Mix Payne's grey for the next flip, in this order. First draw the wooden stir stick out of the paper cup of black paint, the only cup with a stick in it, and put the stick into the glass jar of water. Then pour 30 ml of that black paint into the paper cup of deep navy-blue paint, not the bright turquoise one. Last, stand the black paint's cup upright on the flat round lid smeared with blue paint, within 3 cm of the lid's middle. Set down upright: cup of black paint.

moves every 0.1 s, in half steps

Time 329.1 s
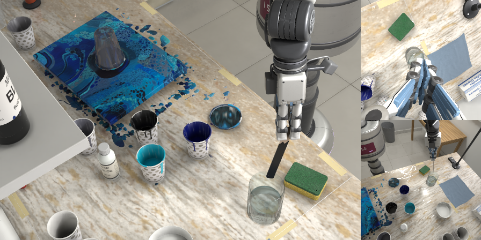C551 R548720417504597475498475403001e566621504

R497518497
R495534494
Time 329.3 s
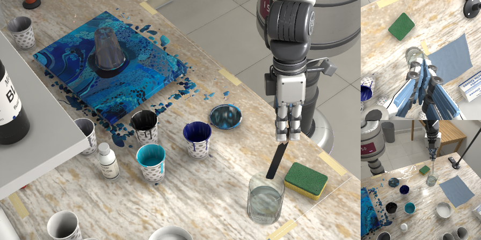C551 R548721417504597475498475403001e566622503

R494546492
R492562491
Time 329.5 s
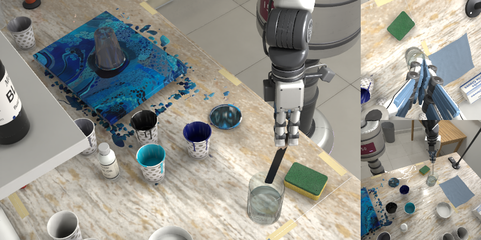C551 R547725416504597475498475403001e565624502

R488572490
R488576490
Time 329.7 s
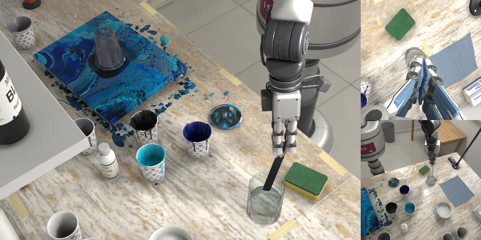C551 R546733415504597475498475403001e564629499

R491572489
R492564491
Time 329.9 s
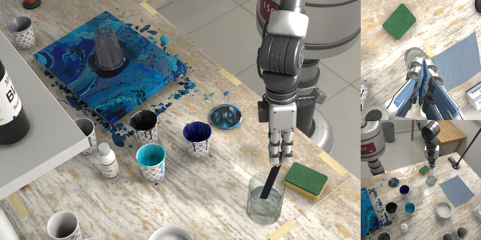C551 R545740414504597475498475403001e563633496

R494554492
R493542494
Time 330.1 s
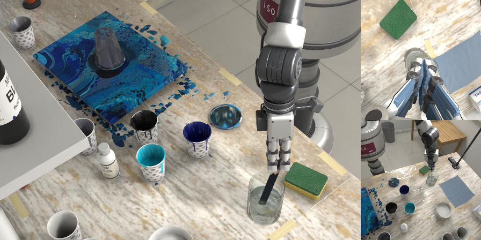C551 R544746413504597475498475403001e562638494

R497532497
R497520497
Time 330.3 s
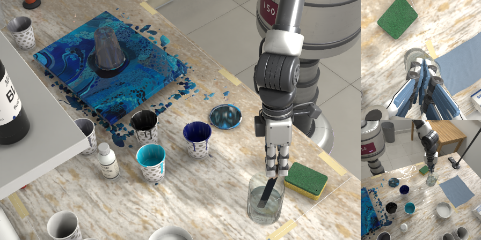C551 R544749413504597475498475403001e561640493

R499512498
hold
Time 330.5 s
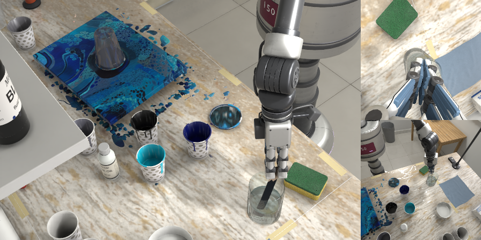C551 R544751413504597475498475403001e561641493

R500502500
hold
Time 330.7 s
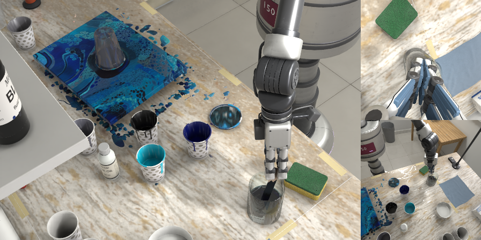C551 R544751413504597475498475403001e561641493

hold
hold
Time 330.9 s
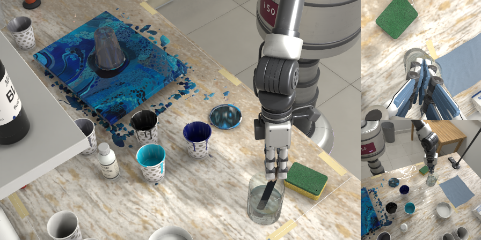C551 R544751413504597475498475403001e561641493

R500500500500500500518
hold
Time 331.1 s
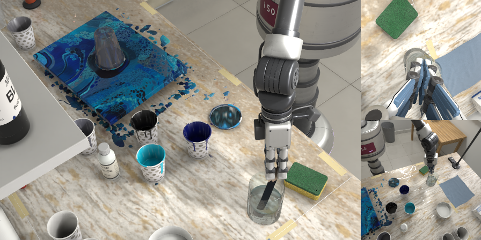C551 R544751413504597475498475403002e561641493

hold
hold
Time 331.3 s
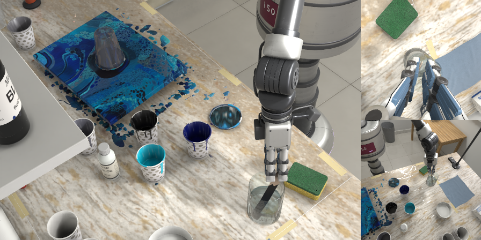C551 R544751413504597475498475403018e561641493

hold
hold
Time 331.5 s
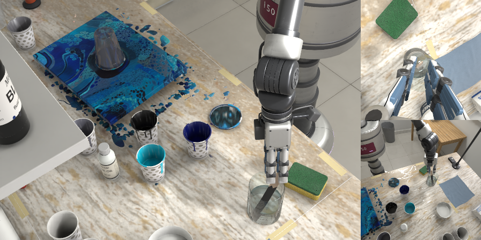C551 R544751413504597475498475403024e561641493

hold
hold
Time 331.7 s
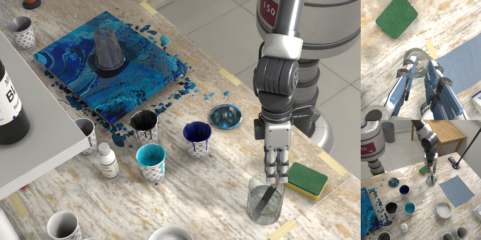C551 R544751413504597475498475403024e561641493

hold
hold
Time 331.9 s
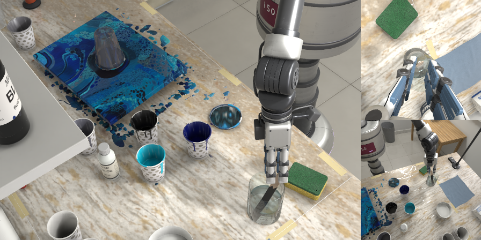C551 R544751413504597475498475403024e561641493

R500490500500500500540
R499480502500500500540
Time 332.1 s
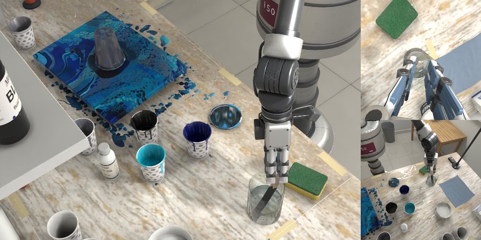C551 R544751413504597475498475403025e561641493

R494466505499498502540
R484460512499496502540
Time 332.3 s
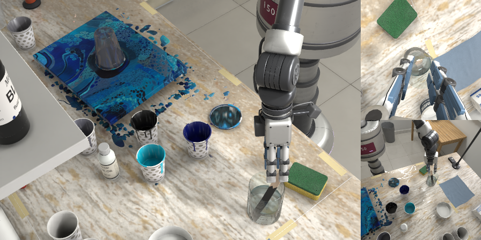C551 R543748413504597475499475403038e561639494

R466458523501488504540
R447462536500482508540
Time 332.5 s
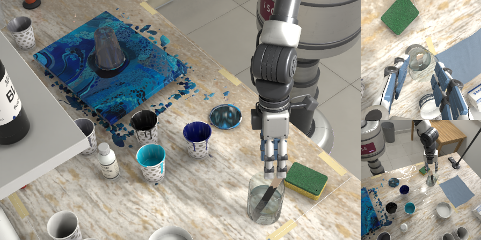C551 R541743415503597475502475403056e560635496

R424474552498474512540
R408486564500470515500
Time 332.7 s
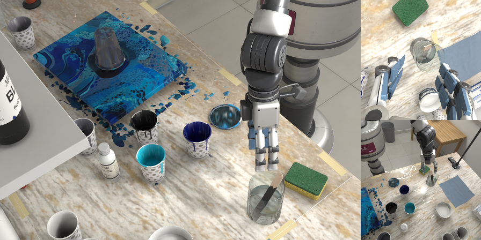C551 R534740420502597474511474404074e557631499

R394498575501466517500
R390502576501464519500
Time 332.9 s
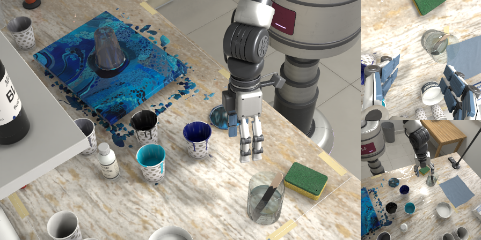C551 R523739427499597474524475406091e553629503

R389506579500462521500
R387506579500462521500
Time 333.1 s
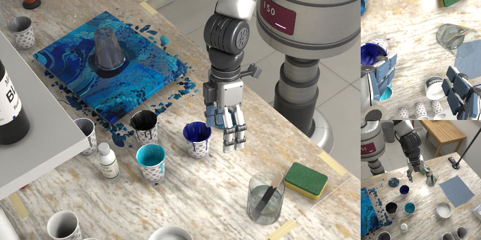C551 R512740435496596473538477410096e548627507

R386508581502462521500
R386506581503464524500
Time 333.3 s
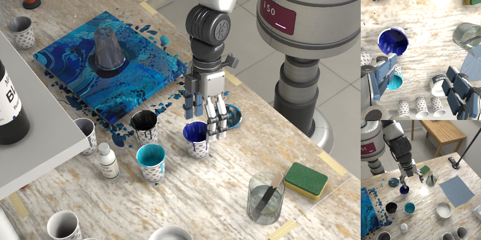C551 R501741443493596473551480416096e542626511

R387506579503464526500
R391508578505464526500
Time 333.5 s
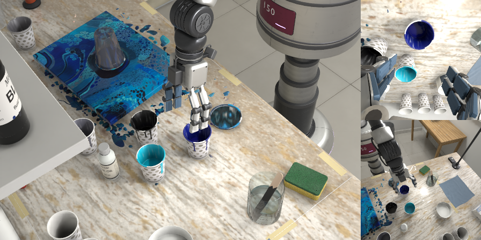C551 R489741451488595472562485423096e537626515

R397514574505468525500
R405518566504474520500
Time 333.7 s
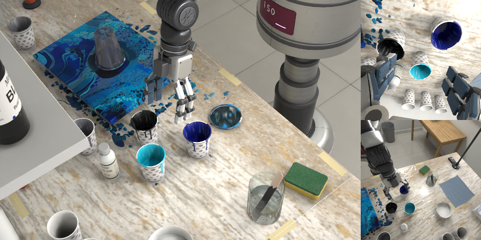C551 R479742458483595472572492431096e533627519

R424520552504480516500
R442520541503486511500
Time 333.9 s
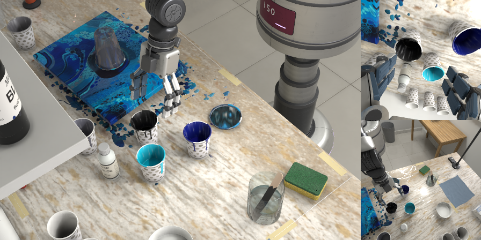C551 R470744464481594472577497437096e529629522

R463518526502492507500
R479514515501498504500
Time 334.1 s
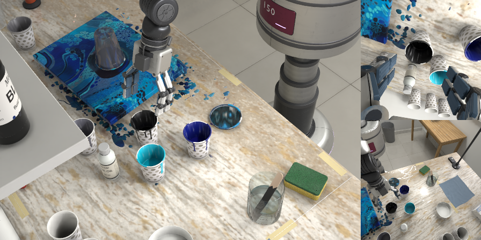C551 R466746467479594471580499440096e526630523

R492508506
hold
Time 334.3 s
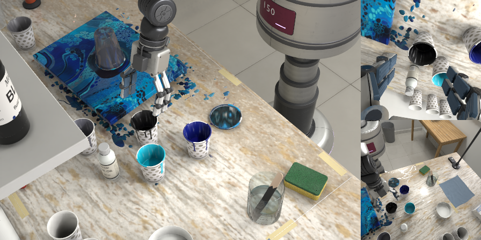C551 R465747468478593472580500440096e525631523

hold
hold
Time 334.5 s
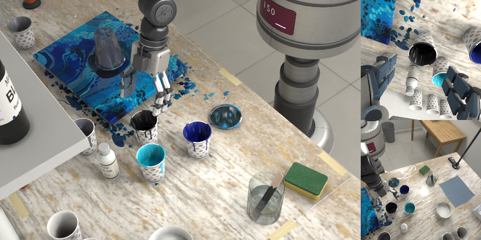C551 R465747468478593472580500439096e525631523

hold
R499508498
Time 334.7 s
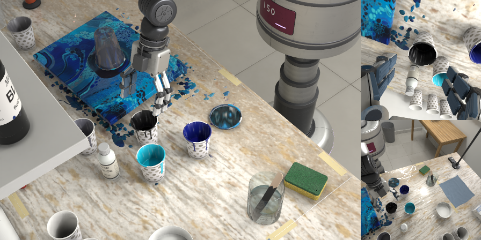C551 R465747468478593472580500439096e526631523

R497518495
R494536492
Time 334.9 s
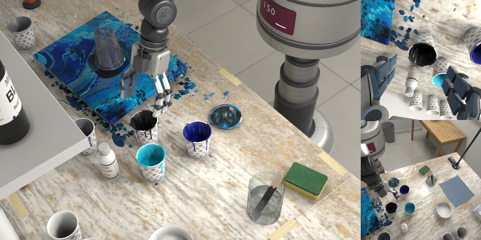C551 R465749468478593472580500439096e525632523

R493550489
R493562489
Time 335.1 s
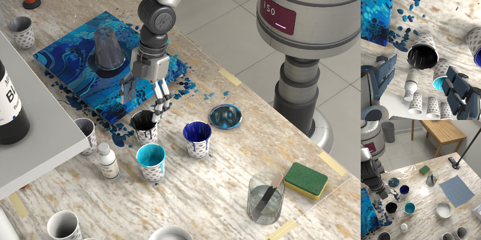C551 R464754467478593472580500439096e524636521

R493566489
R493566494
